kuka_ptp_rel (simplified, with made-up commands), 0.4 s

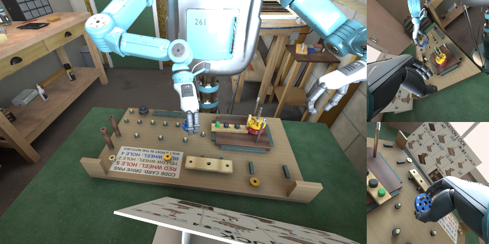R joints 71 27 -90 107 30 -72 74, 481 -43 899, 1 0 -100, 97 24 1, 53, tips 16 12 125, 24 80 126, 6 80 126. L joints 38 48 -15 92 87 -95 -58, 459 322 981, 0 1 -100, -20 98 1, 28, tips 15 -25 125, 24 -68 126, 6 -68 125. Torso joints 344. Base. Camera 925 5 1306, -74 -12 -66, -14 99 -3

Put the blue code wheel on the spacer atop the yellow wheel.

R: PTP_REL {A1 4.42, A2 -10.15, A3 1.27, A4 -2.00, A5 5.74, A6 -2.10, A7 -5.00}
R: GRIP(37.4)
R: SET_thumb({thumb_x 0.4, thumb_y 5.7, thumb_z -0.8})
R: SET_index({index_x -0.5, index_y -1.1, index_z 0.6})
R: SET_middle({middle_x 0.0, middle_y -1.3, middle_z -0.1})
L: PTP_REL {A1 -0.11, A2 -0.04, A3 -0.03, A4 0.01, A5 -0.07, A6 0.09, A7 -0.03}
L: GRIP(27.5)
SET_torso({t1 0.9})
